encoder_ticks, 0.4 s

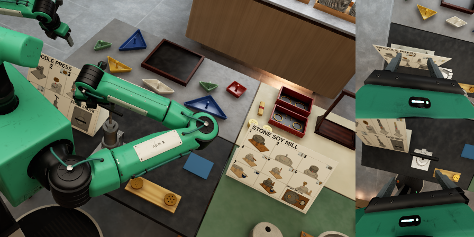R joints 90 20 -75 138 -98 95 77, 349 6 446, 25 21 -95, 64 -77 -1, 110. L joints 118 80 -111 131 75 -84 -109, 485 402 425, 37 15 -92, 34 -94 -1, 72. Torso joints 792. Base. Camera -114 -615 1337, 56 33 -76, 66 -73 17
3070,2275,1192,3619,934,3134,2920,110,3386,2957,781,3536,2900,1091,804,72,792,0,0,2048

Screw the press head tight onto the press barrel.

done
